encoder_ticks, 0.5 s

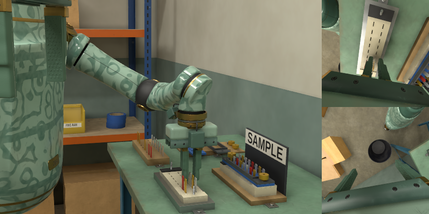R joints 19 136 -15 106 162 -94 29, 341 -482 337, 0 0 -100, 0 100 0, 110. L joints 64 13 -64 91 106 -134 48, 470 39 52, 0 0 -100, 92 39 0, 16. Torso joints 322. Base. Camera 528 -878 384, -14 97 -18, 99 14 1
2260,3594,1873,3256,3892,975,2378,110,2772,2196,1325,3089,3249,528,2599,16,322,0,0,2048

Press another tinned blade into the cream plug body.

2260,3595,1874,3257,3893,975,2378,110,2811,2229,1320,3141,3335,488,2661,16,322,0,0,2048
